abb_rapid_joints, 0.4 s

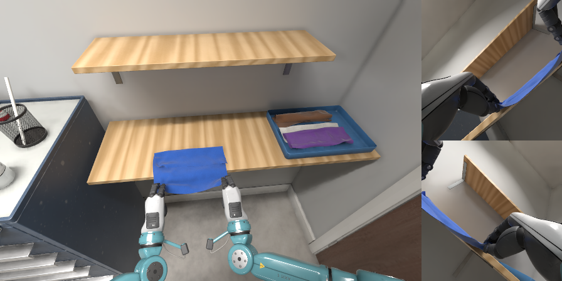R joints 15 21 -68 84 -95 -71 118, 459 -94 10, 91 -1 -41, 41 0 91, 0, tips 15 39 125, 20 49 125, 6 46 125. L joints 12 24 -64 85 -99 -67 122, 457 113 6, 91 -1 -41, -41 0 -91, 0, tips 14 -40 125, 20 -50 126, 5 -47 126. Torso joints 328. Base. Camera 140 -9 562, 67 -8 -74, -12 -99 0
T_ROB_R: MoveAbsJ [15.4,21.1,-68.4,84.3,-95.4,-70.8,118.0], vmax, fine, tool0;
T_ROB_R: g_MoveTo 0.0;
T_ROB_R: Set_thumb [14.5,38.9,124.6];
T_ROB_R: Set_index [20.5,49.0,125.2];
T_ROB_R: Set_middle [6.5,46.0,125.0];
T_ROB_L: MoveAbsJ [12.3,23.5,-64.0,85.4,-99.1,-66.9,121.7], vmax, fine, tool0;
T_ROB_L: g_MoveTo 0.0;
T_ROB_L: Set_thumb [14.0,-39.9,125.1];
T_ROB_L: Set_index [20.3,-50.4,125.5];
T_ROB_L: Set_middle [4.7,-47.3,125.6];
Set_torso [327.6];
Set_base [0.0,0.0,0.0];

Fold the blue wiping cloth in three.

T_ROB_R: MoveAbsJ [12.3,23.2,-68.2,90.4,-93.4,-70.3,114.0], vmax, fine, tool0;
T_ROB_R: Set_thumb [17.9,64.1,114.1];
T_ROB_R: Set_index [19.2,32.0,117.2];
T_ROB_R: Set_middle [5.0,38.4,120.3];
T_ROB_L: MoveAbsJ [8.9,26.6,-63.4,92.7,-96.4,-65.9,117.4], vmax, fine, tool0;
T_ROB_L: Set_thumb [17.5,-66.4,113.7];
T_ROB_L: Set_index [19.4,-33.8,117.8];
T_ROB_L: Set_middle [5.0,-38.7,120.9];
Set_base [-0.1,-0.2,0.0];
